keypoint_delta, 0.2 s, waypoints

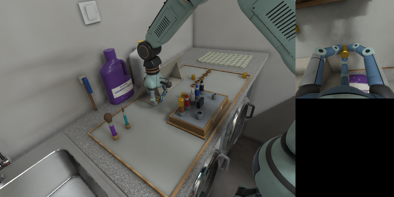R -18 422 616, 0 100 0, -98 0 -19, 16, tips 0 -15 146, 14 8 146, -14 8 146. Base. Camera 475, -8 55 83, 99 15 0

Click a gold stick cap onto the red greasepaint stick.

R511462492486500498516500502t500510495i487492493m513492493
